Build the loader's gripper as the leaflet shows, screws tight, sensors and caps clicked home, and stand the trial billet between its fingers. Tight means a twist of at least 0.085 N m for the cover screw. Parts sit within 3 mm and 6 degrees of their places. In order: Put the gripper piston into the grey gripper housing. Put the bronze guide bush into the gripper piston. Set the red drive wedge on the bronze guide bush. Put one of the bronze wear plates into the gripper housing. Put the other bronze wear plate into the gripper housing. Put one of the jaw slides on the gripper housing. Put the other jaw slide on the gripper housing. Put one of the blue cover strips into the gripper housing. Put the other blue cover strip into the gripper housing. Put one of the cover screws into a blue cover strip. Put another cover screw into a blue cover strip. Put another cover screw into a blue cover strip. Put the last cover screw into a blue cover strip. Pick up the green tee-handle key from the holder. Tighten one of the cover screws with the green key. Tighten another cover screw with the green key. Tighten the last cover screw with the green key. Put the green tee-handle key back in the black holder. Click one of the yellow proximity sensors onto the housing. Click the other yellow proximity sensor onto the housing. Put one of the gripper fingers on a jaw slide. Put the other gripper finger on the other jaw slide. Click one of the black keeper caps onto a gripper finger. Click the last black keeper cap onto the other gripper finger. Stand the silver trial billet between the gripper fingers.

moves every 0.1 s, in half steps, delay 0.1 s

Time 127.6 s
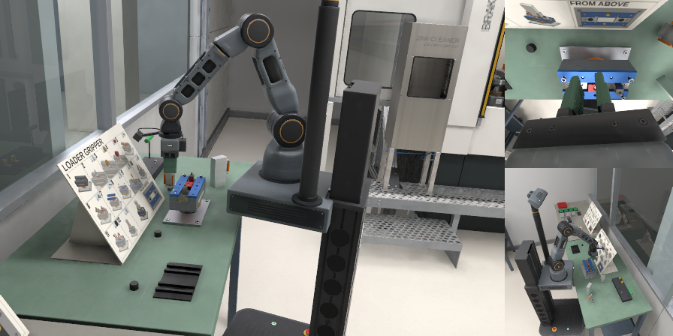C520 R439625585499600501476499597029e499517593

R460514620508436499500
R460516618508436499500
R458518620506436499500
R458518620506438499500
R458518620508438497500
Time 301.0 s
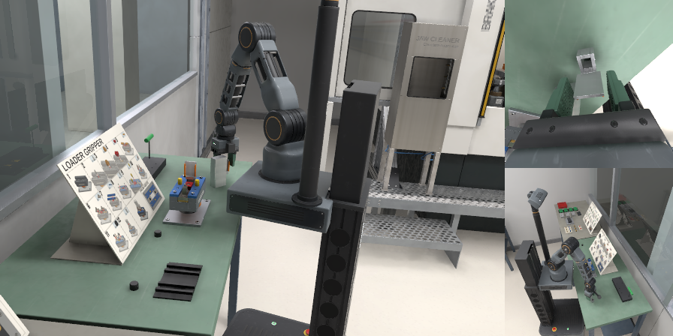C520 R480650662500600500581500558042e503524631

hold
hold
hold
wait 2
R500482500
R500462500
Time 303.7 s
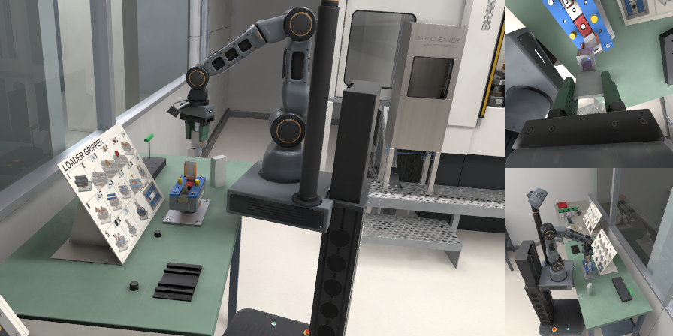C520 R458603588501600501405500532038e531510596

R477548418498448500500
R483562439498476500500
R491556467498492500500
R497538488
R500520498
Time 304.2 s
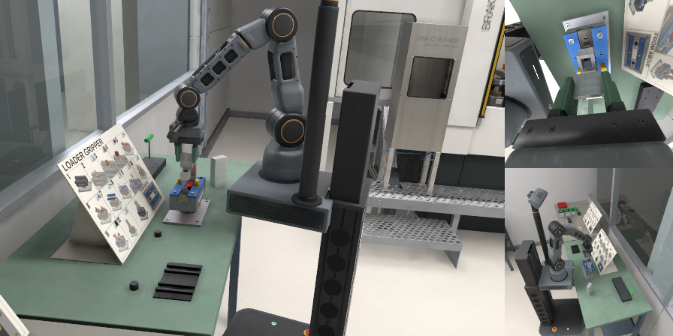C520 R455616574501600500400501508038e517511592

R500510500
hold
hold
R500500500
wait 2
R500502500
R500506500
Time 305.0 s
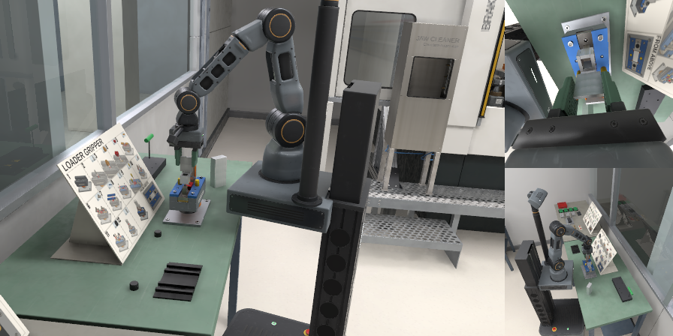C520 R454618574501600500400501508038e516511591

R500508500
R500508500
R500510500
R500510500
R500510500
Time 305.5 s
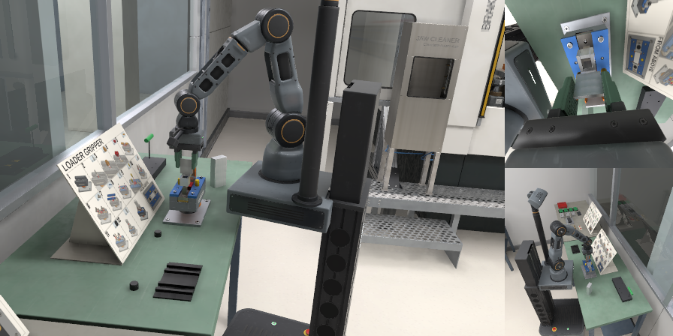C520 R454620574501600500400501508038e514512591

R500510500
R500510500
R500510500
R500510500
R500510500
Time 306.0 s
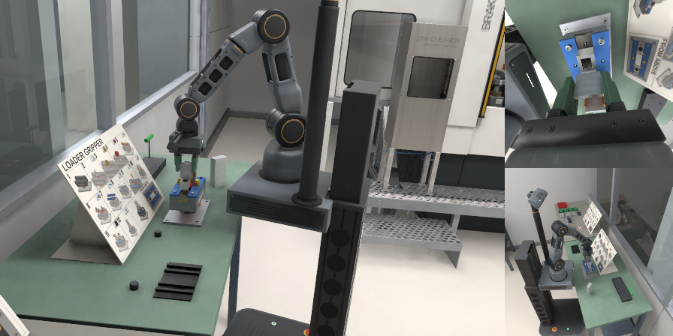C520 R454623574501600500400501508038e511513590

R500510500
R500510500
R502510500
R500510500
R500510500
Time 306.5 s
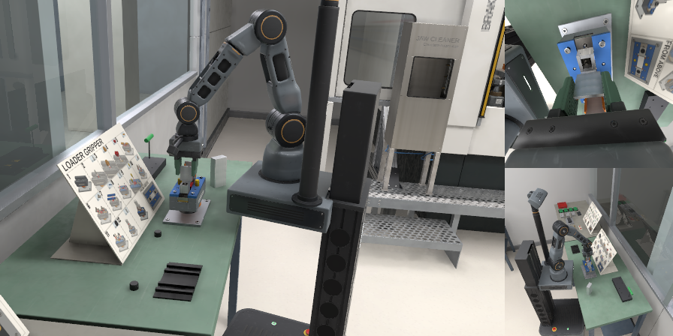C520 R455626574501600500400501508038e509513589

R500510500500500500510
R500506500500500500509
hold
hold
hold
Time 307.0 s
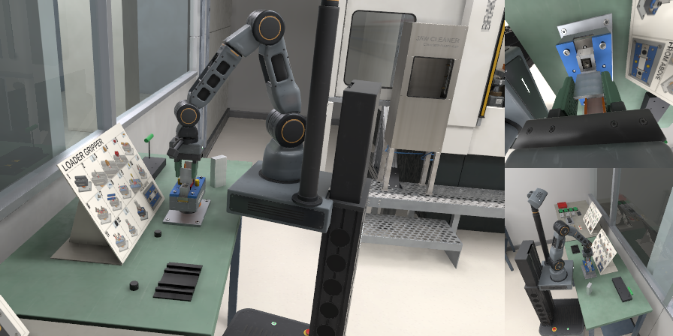C520 R454627574501600500400500508041e508514589

hold
hold
hold
R500484500
R500466500
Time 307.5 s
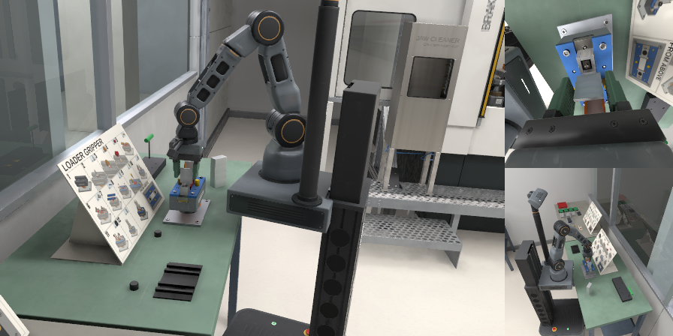C520 R454628574501600500400501508047e509513589

R500448500500502500500
R497442492500508500493
R485470461500528500500
R469506426500546500500
R460534407500554500500
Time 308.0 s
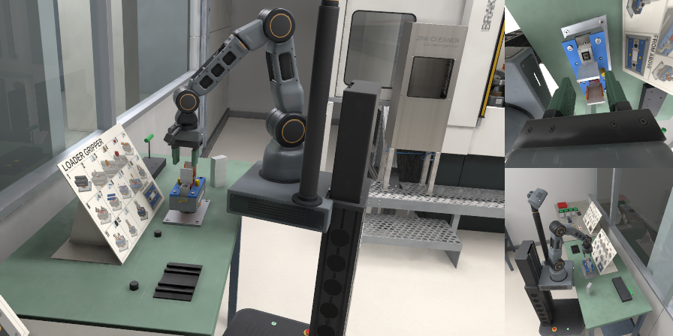C520 R452617568500600500403500522040e511513588

R462544405500556500500
R464550407500556500500
R464558413498558500500
R475580444498558502500
R490598477498556502500
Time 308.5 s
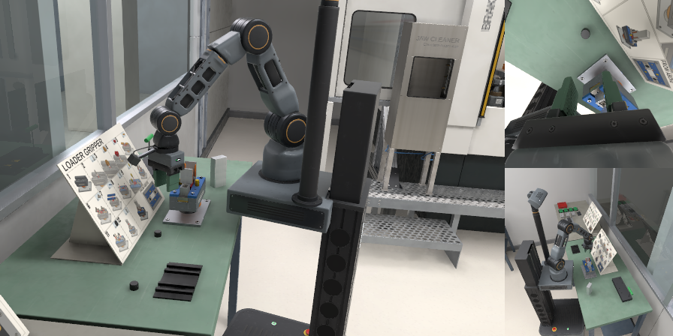C520 R442631544500600501427500569040e494523573

R497598494498550500500
R500586500500540500500
R500560502500524502500
R500536500498510502500
R500518500
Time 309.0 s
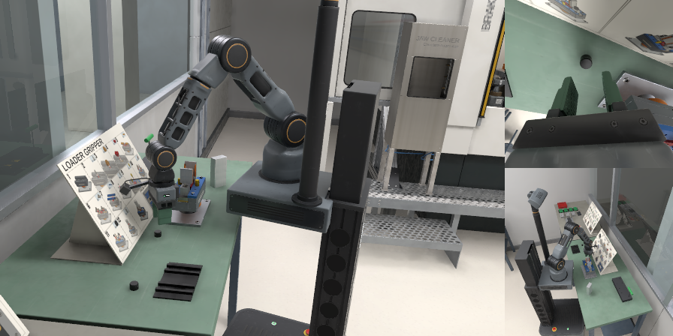C520 R441652543500600501456500590040e483533567

R500508502500502500500
hold
R500500500
hold
hold
R500510498500498500496
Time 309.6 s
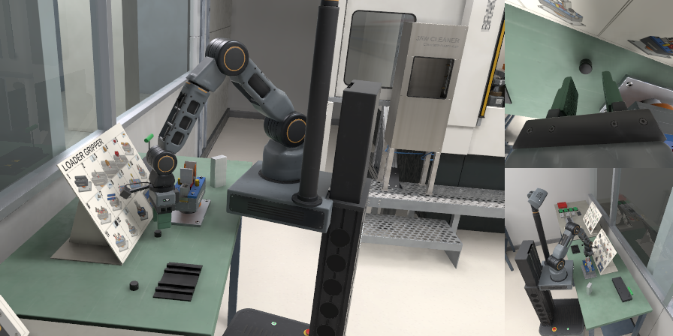C520 R441654543500600500457500590040e483534567

R498520496
R497526494
R500528496
R500524498
R500518500
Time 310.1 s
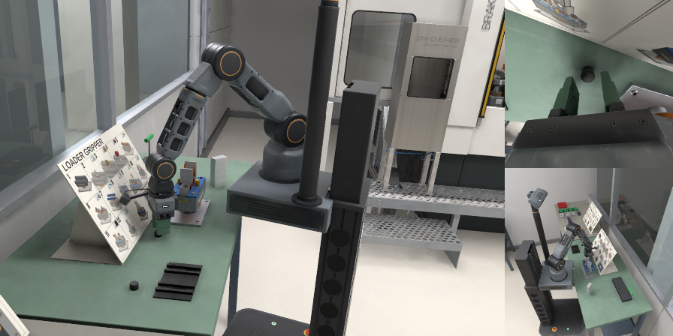C520 R441660542500600500456500590036e480538564

hold
hold
R500500500500500500473
hold
hold
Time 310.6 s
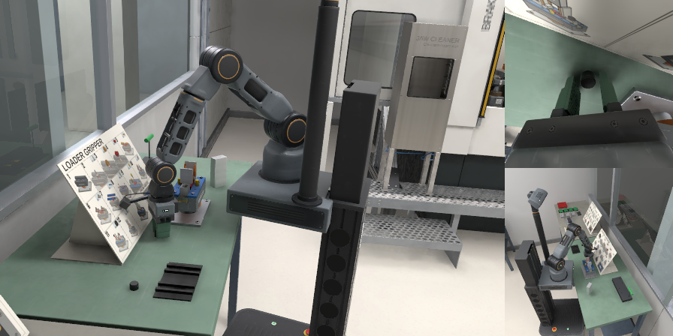C520 R441662542500600500456500590022e479539564

hold
hold
hold
R500482500
R500460500500498500500
R500432502500490500500
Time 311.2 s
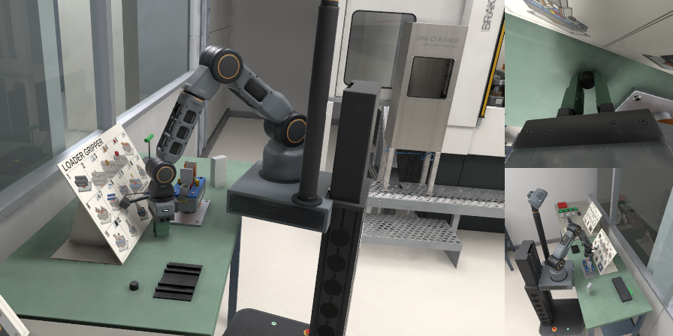C520 R441659542500600500456500590020e481536565

R500408502500480498500
R500390500500474498500
R500382500500470500500
R500378500500468500500
R500380504500466500500
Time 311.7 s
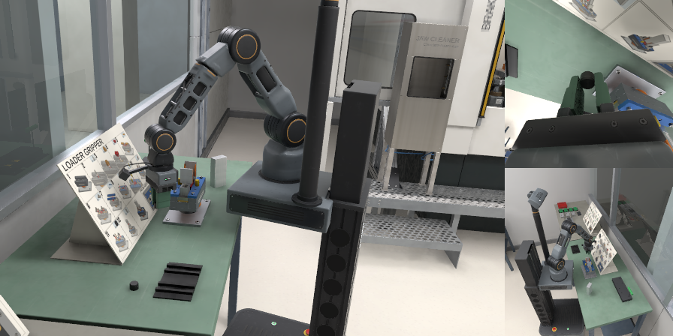C520 R441632542500600500438500578020e496522574

R504394524500466500500
R512418549502468498500
R521452582502468498500
R528484608500466500500
R530500618500466500500
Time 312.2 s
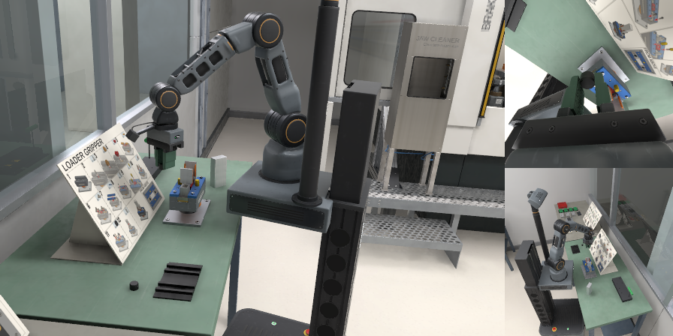C520 R444610555500600500417500555020e510513586

R533502620502468500500
R533500620502468500500
R532502618502468500500
R530518610502466500500
R524538594502468500500
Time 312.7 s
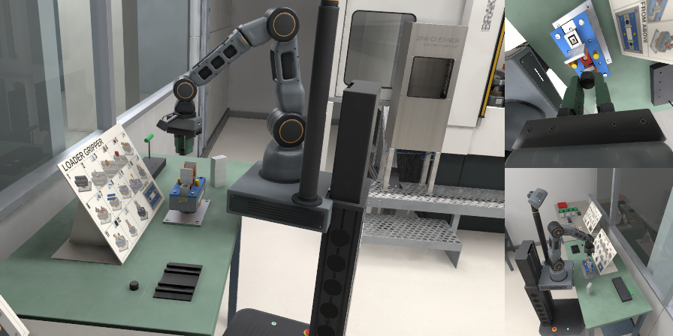C520 R453611587500600499404500528020e522510595

R515564557502472500500
R506580520502478500500
R500568502502486500500
R500544500
R500522502
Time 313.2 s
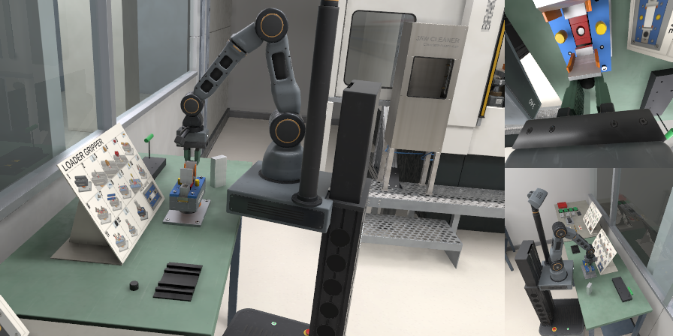C520 R456627596501600500400501508020e511513596

R500508500
hold
R500500500
hold
hold
hold
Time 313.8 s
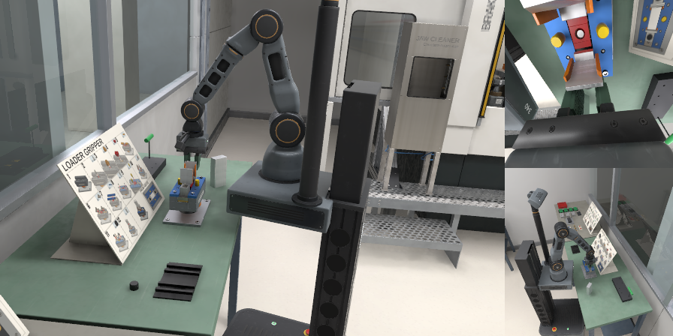C520 R456629596500600500400500508020e509513596

R500504500
R500506500
R502508500
R502510500
R500512500
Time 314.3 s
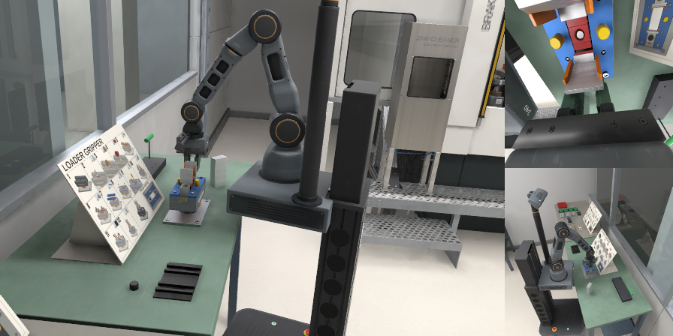C520 R456631596500600500400500508020e508513596

R498512500
R500510500
R500510500
R500514500
R500518502
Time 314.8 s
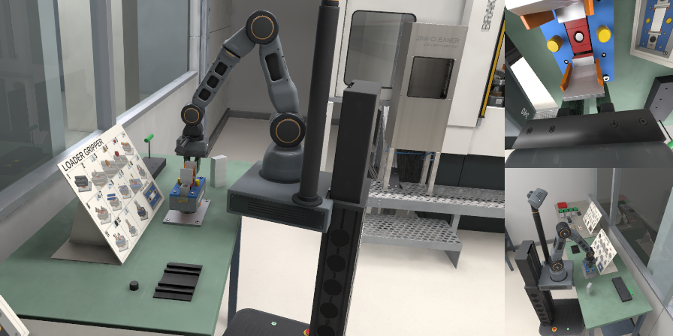C520 R456633596500600500400500508020e506514596

hold
R498500500
hold
R500500500
hold
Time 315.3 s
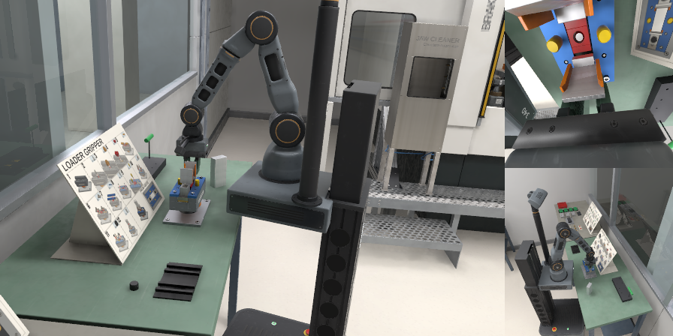C520 R456633596500600500400500508020e506514596

hold
hold
R500498500
R500496500
hold
R500496500
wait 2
R500500500
hold
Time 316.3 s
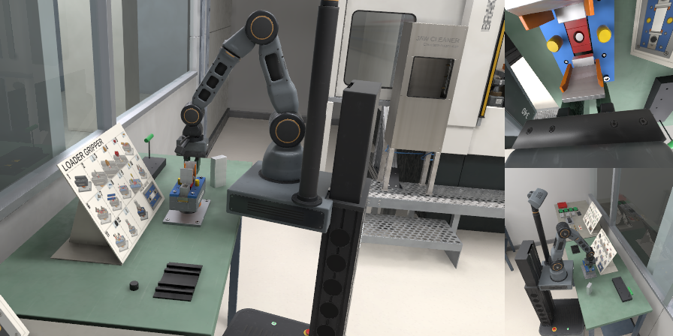C520 R456633596500600500400500508020e506514596

hold
hold
R500498500500500500510
R500498500500500500509
hold
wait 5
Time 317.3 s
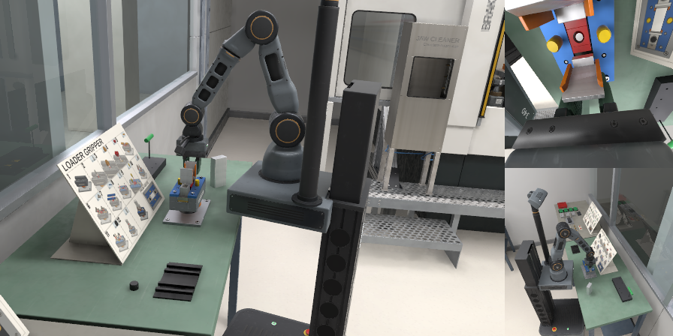C520 R456632596500600500400500508029e506514596

hold
hold
R502482500
R502458502500500500511
R500432502500502500500
R499418492500504500500
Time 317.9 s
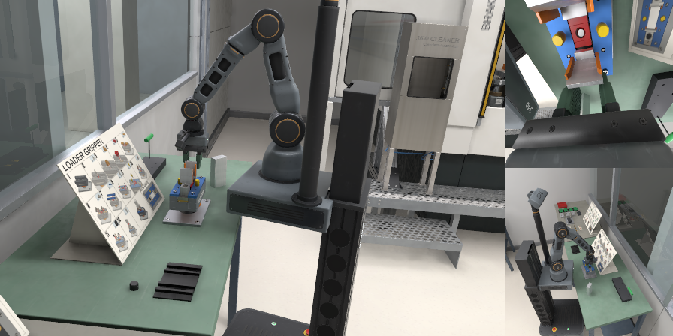C520 R456624597500600500400500508029e514512596

R494434454500510500500
R489460415500516500500
R484482389500518500500
R486494381498518498500
R485500379498516498500
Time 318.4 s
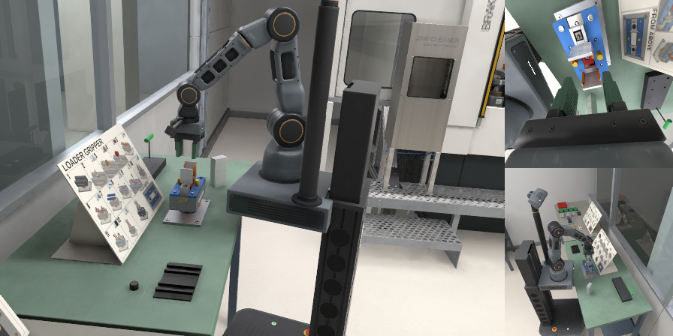C520 R453613574500600500402500522040e518511592

R483502379498516500500
R485502377498518500500
R487500377498518500500
R485500379498518500500
R485502379498518500500
